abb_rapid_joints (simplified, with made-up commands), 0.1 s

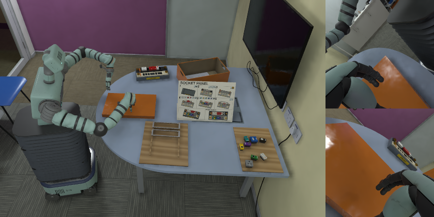R joints 73 31 -39 78 101 -87 0, 595 -19 103, 0 0 -100, 28 96 0, 56, tips 12 5 105, 20 73 106, 6 73 105. L joints 58 78 -40 113 141 -85 -33, 439 224 132, 0 0 -100, 17 99 0, 54, tips 13 -6 104, 20 -72 105, 5 -73 106. Torso joints 161. Base. Camera 543 -1448 1419, 14 72 -68, 98 -18 2
T_ROB_R: MoveAbsJ [72.7,31.0,-38.8,78.3,100.9,-87.3,-0.5], v10, fine, tool0;
T_ROB_R: g_MoveTo 55.9;
T_ROB_R: Set_thumb [12.5,4.8,104.6];
T_ROB_R: Set_index [19.9,73.2,105.5];
T_ROB_R: Set_middle [6.0,73.4,105.4];
T_ROB_L: MoveAbsJ [57.9,78.1,-40.2,112.6,141.3,-85.3,-32.9], v10, fine, tool0;
T_ROB_L: g_MoveTo 53.5;
T_ROB_L: Set_thumb [12.8,-6.1,104.5];
T_ROB_L: Set_index [19.7,-71.9,105.4];
T_ROB_L: Set_middle [5.2,-72.5,105.5];
Set_torso [161.3];
Set_base [0.0,0.0,0.0];

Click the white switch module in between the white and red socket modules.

T_ROB_R: g_MoveTo 55.6;
T_ROB_R: Set_thumb [12.6,4.9,104.6];
T_ROB_R: Set_index [19.8,73.1,105.5];
T_ROB_R: Set_middle [5.9,73.3,105.4];
T_ROB_L: MoveAbsJ [58.0,78.1,-40.2,112.6,141.2,-85.3,-32.9], v300, fine, tool0;
T_ROB_L: g_MoveTo 53.2;
T_ROB_L: Set_thumb [12.9,-6.4,104.5];
T_ROB_L: Set_index [19.7,-72.3,105.4];
T_ROB_L: Set_middle [5.2,-73.3,105.5];
Set_base [7.7,-47.1,0.9];
